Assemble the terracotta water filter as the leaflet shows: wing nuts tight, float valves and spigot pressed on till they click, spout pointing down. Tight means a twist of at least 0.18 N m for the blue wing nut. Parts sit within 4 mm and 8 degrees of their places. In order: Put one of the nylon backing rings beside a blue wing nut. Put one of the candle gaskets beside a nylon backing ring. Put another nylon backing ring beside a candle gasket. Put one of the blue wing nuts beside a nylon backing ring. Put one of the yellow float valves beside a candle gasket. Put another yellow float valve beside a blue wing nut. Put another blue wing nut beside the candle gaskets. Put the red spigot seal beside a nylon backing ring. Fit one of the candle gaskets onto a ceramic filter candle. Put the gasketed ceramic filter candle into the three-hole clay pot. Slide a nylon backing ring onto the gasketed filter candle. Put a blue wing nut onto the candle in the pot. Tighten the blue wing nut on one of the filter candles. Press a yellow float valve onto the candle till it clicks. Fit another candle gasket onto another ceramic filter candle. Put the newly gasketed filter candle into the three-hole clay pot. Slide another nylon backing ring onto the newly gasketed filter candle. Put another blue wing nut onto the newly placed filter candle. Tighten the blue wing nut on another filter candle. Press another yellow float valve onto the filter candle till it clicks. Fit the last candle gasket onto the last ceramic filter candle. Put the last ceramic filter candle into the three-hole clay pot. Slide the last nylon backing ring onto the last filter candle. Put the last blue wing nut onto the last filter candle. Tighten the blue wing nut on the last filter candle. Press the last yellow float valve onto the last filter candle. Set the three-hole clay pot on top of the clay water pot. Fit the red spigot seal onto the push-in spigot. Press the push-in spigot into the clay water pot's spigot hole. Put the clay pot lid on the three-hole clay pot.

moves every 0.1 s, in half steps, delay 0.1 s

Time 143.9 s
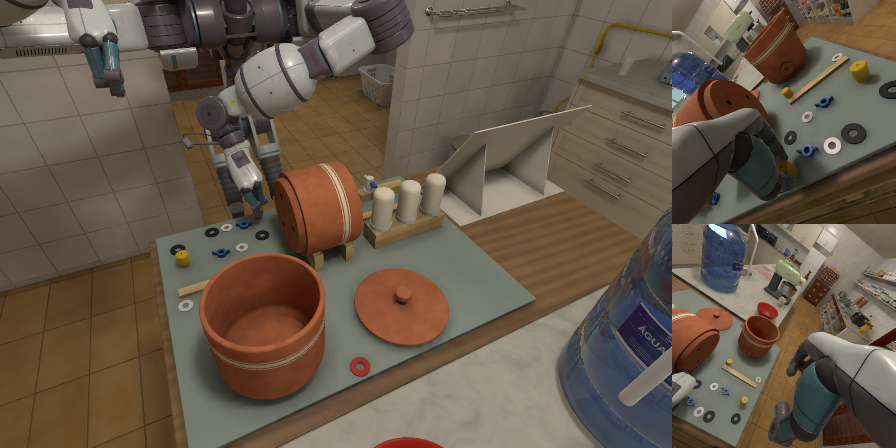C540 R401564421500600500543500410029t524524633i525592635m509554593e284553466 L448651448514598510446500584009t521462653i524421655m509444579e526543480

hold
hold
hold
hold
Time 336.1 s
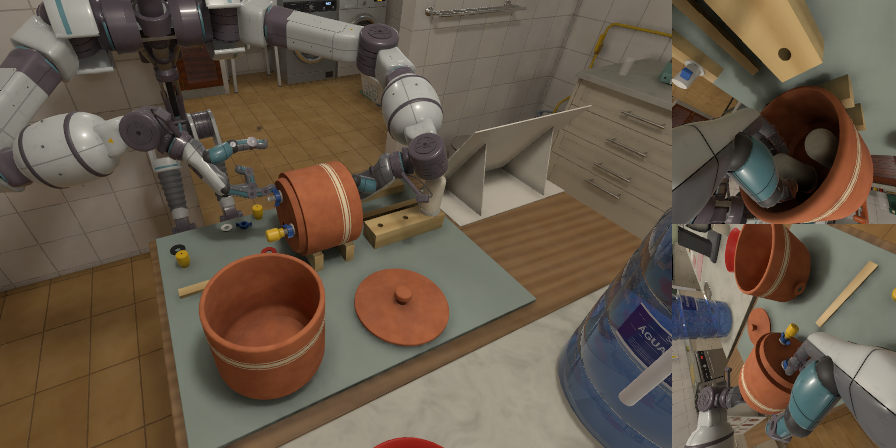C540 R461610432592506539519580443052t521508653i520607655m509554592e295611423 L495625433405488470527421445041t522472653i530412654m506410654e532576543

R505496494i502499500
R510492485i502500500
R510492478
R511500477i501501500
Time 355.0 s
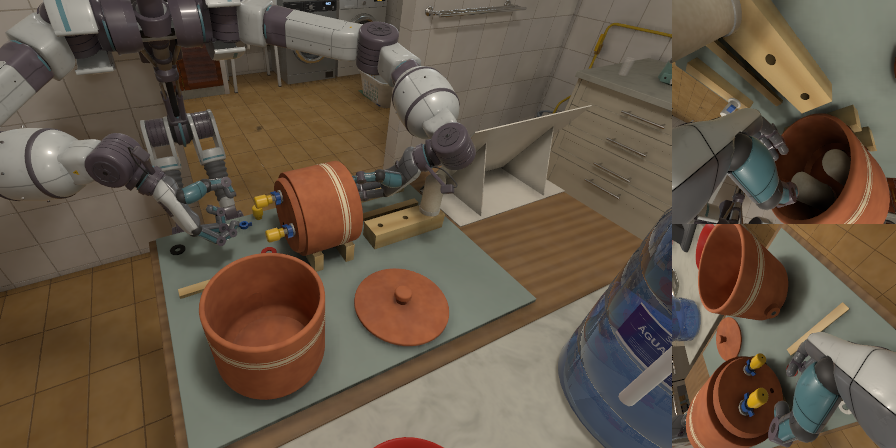C540 R445628416585526546508580440029t524524634i524592635m509555592e283601423 L512627440401505484504417445050t521477653i530407654m506407655e531573538

R462512502473486529500 L536486504496526467500t500507500i500493500m500493499
R462510502473486529500 L534484503496526467500
R462512502473486529500 L535482501496526467500m500497500
R462512502475486530500 L533480500496526467500
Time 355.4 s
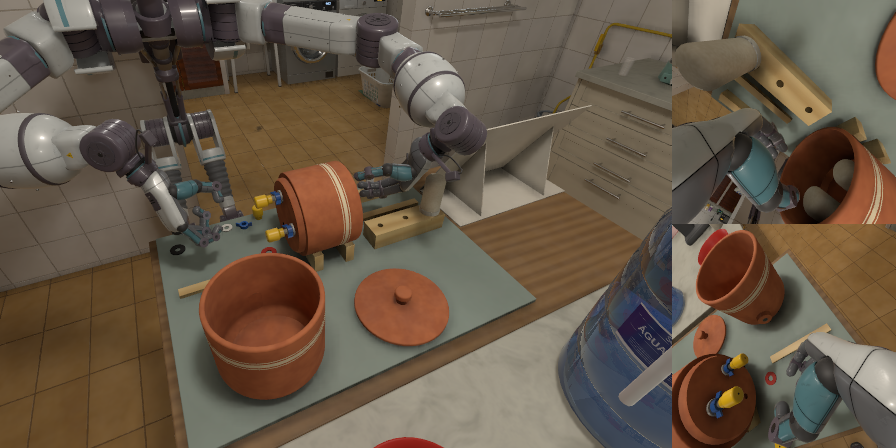C540 R436632416573551546500568427029t524524634i524592635m509555592e282594421 L520626441404527501476417449062t521483653i530401654m505400654e529566533

R462512500475488530500e508464488 L533480500495526469500
R463512503473488529500e510464489 L533476500495526469500
R463514503473486529500 L532476502496526467500
R463514503473486529500 L532476502496526467500
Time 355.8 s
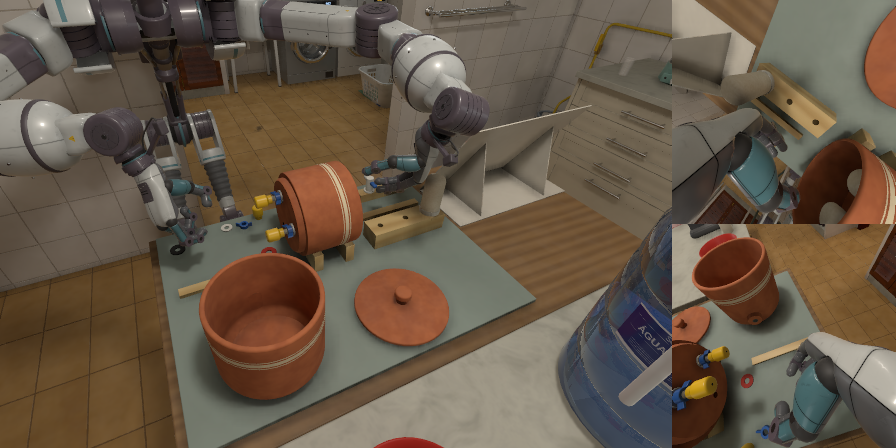C540 R428635416556572541495552415029t524524634i524592635m509555592e283587419 L528622442413547517451424458064t521484653i530400654m505399655e528559531

R463516503473486529500 L532476502496528467500
R463514503473486529500 L533476500493528468500e500460504
R464516505473488529500 L533476500493526468500
R464516505473488529500e518478491 L532476502495526469500
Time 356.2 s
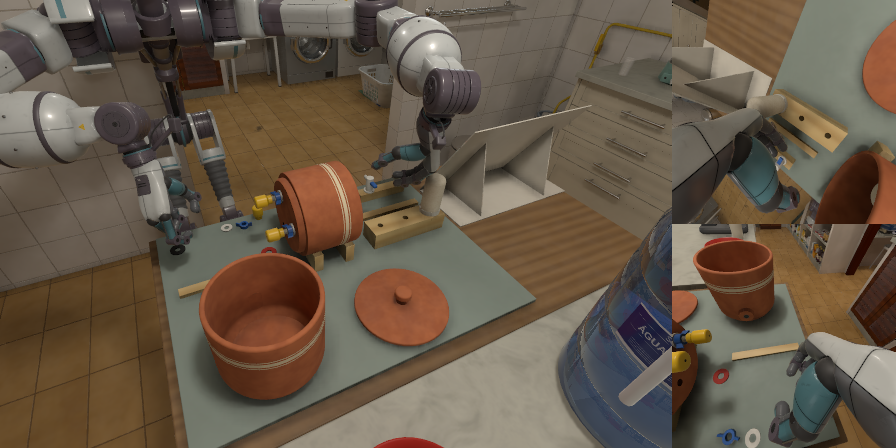C540 R419639416537588530495534406029t524524634i524592635m509555592e284583417 L535618443430565529428436472064t521484653i530400654m505399655e528552531

R465516508473486529500e518478491 L532478502495526469500
R464516505473486529500e519480492 L535478501495526469500
R464520505475488530500 L535482501495526469500
R468524502476490526500 L535480501495526469500
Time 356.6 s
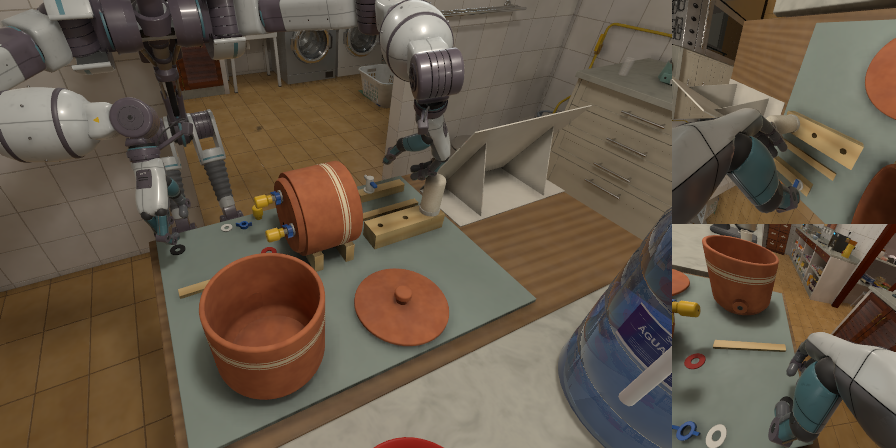C540 R410643416516598514499515401029t524524634i524592635m509555592e287579416 L543614444452579537413453489064t521484653i530400654m505399655e528545534

R473532505481490522500 L537482502492526470500
R482538505487494514500 L536482504492526470500
R492538503494496508500 L536484504494526471500
R499526502 L537486502494528471500
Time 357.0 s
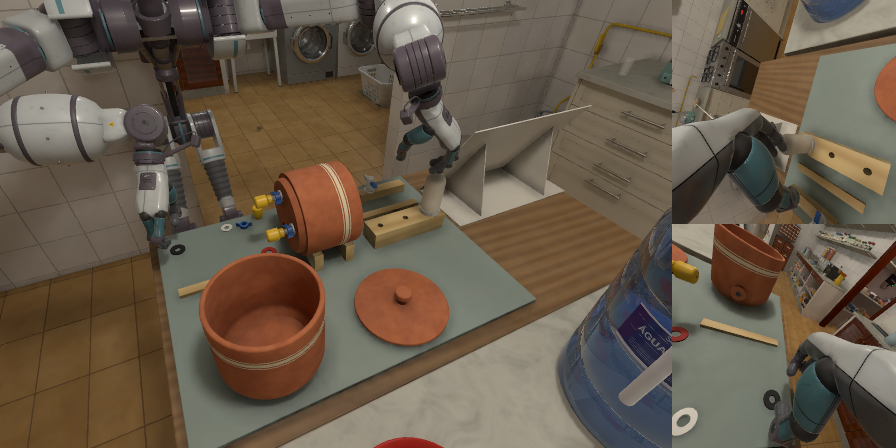C540 R404649416501600501505501400029t524524634i524592635m509555592e290580415 L552611444478589540404472508064t521484653i530400654m505399655e530542539

L537488502494526471500
L534496503496524471500e506490534
R500500500e501494498 L530504503496522476500
L519522502497514483500
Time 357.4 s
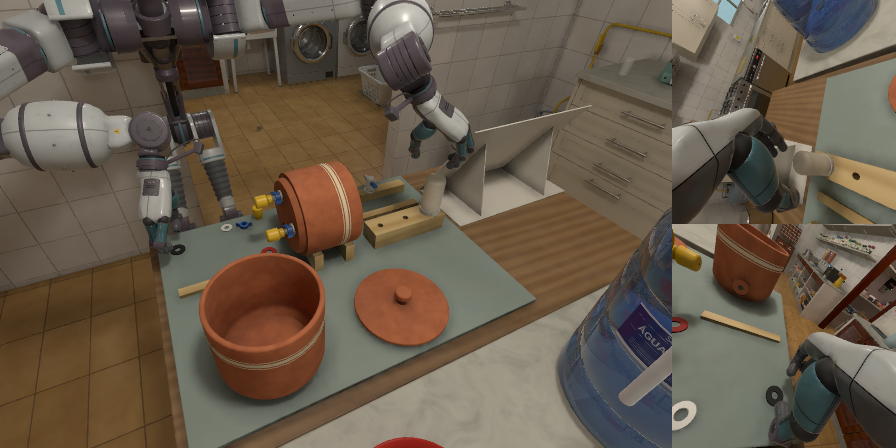C540 R404652416500600500505500400029t524524634i524592635m509555592e291582415 L561608444504592539404493526064t521484653i530400654m505399655e531540545

L511532501497506492500
L504526500
hold
hold
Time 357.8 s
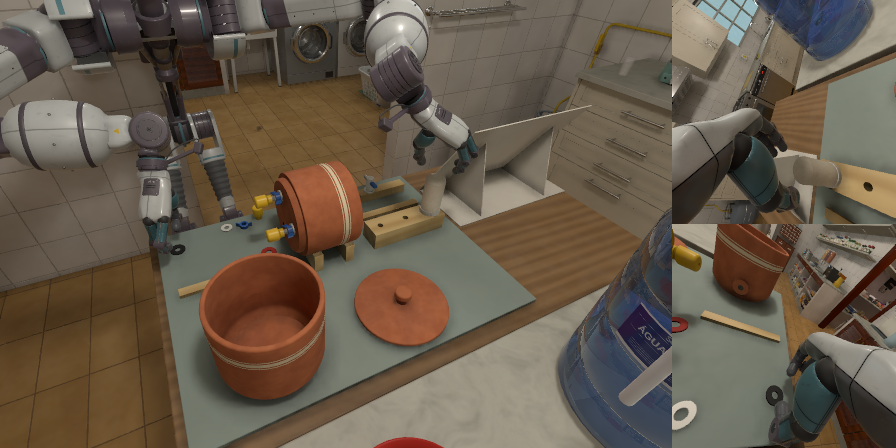C540 R404652417500600500505500400029t524524634i524592635m509555592e291581415 L564613445514592537406501533064t521484653i530400654m505399655e532541548

hold
hold
L500502500
hold
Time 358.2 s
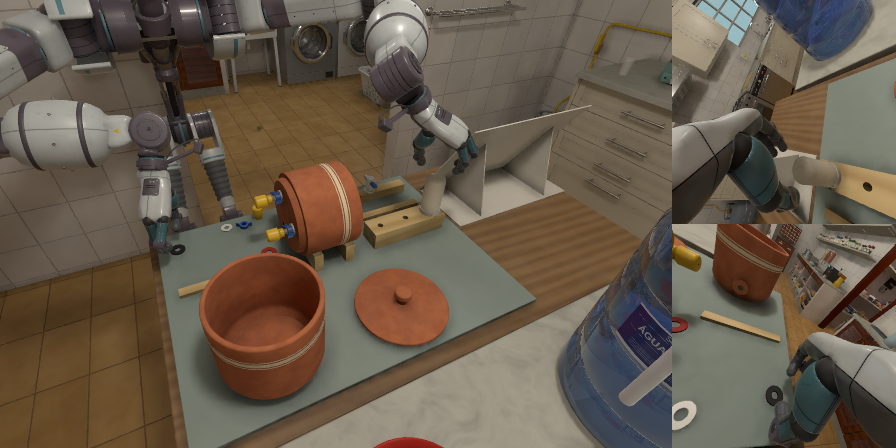C540 R403652417500600500505500400029t524524634i524592635m509555592e291581415 L564613445514592537406501533064t521484653i530400654m505399655e532541548

L500502500
L500502500
hold
hold
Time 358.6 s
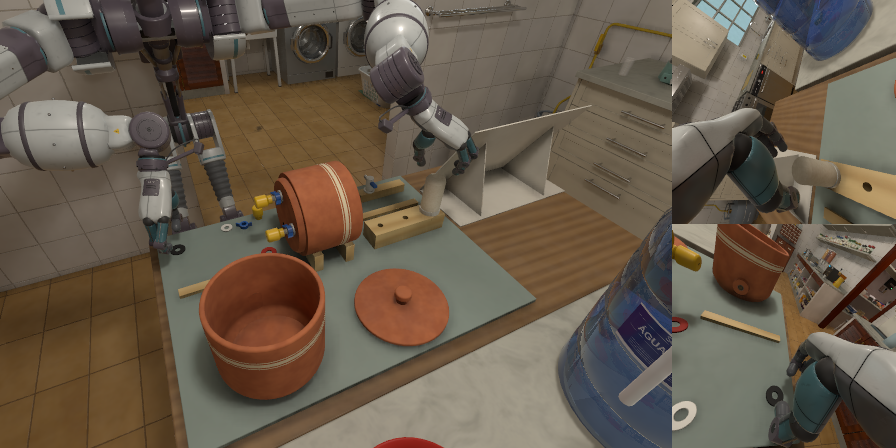C540 R404652416500600500505500400029t524524634i524592635m509555592e291581415 L564614445513592537406501533064t521484653i530400654m505399655e532542548

hold
R500502500
R500506500
R501510498
R501512498
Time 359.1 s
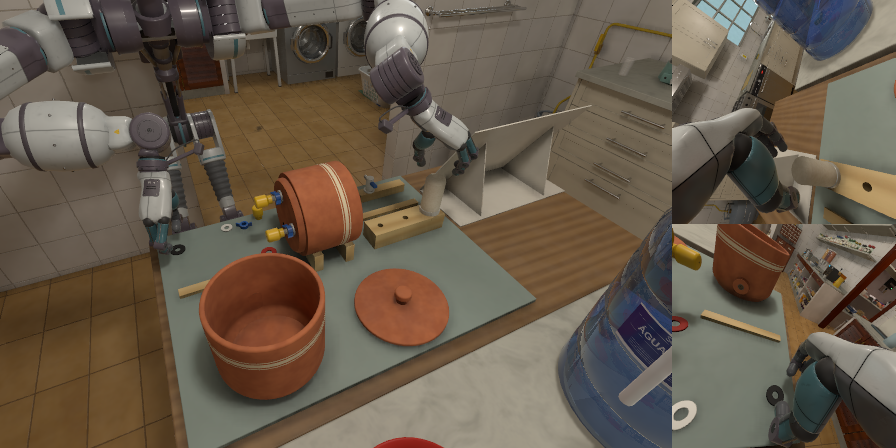C540 R404653417500600500505500400029t524524634i524592635m509555592e291581415 L564614445513592537406501533064t521484653i530400654m505399655e532542548

R500512500
R500512500
R500512500
R500512500
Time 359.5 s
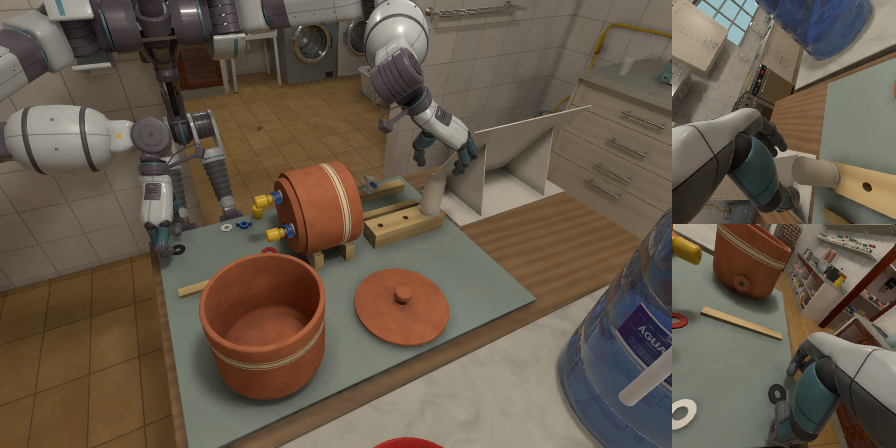C540 R404655416500600500505500400029t524524634i524592635m509555592e291582415 L564614445513592537406501533064t521484653i530400654m505399655e532542548

R502512501
R502510501
R500510500
R500510500
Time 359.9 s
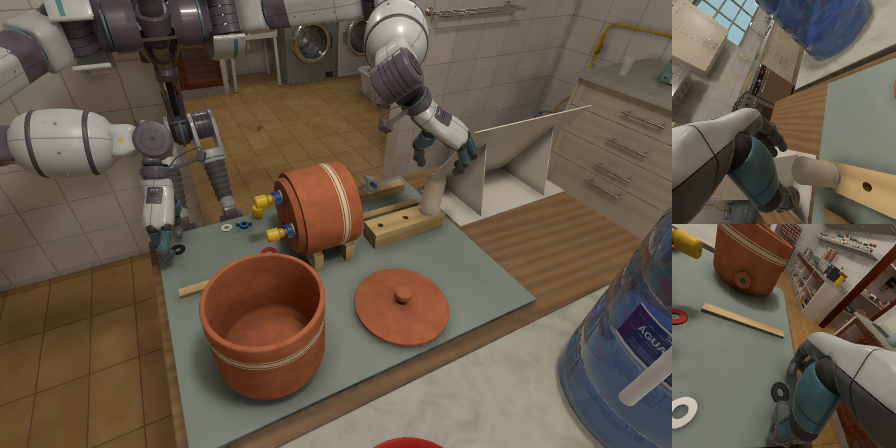C540 R404658416499600500505500400029t524524634i524592635m509555592e292584415 L564614445513592537406501533064t521484653i530400654m505399655e532542548

R500510500
R500508500
R500508500
R500508500e501498498
